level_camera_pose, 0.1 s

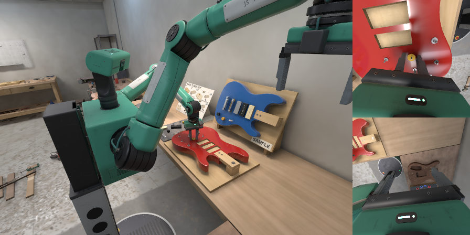R 271 113 346, 0 100 0, 49 0 -87, 110. L 76 574 933, 0 100 0, -98 0 -20, 30. Base. Camera 655, -3 41 91, 100 6 0
R568528336500600500549500413110 L519643483500600500402500480030 B500500500

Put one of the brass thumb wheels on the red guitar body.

L519643483500600500402500480000
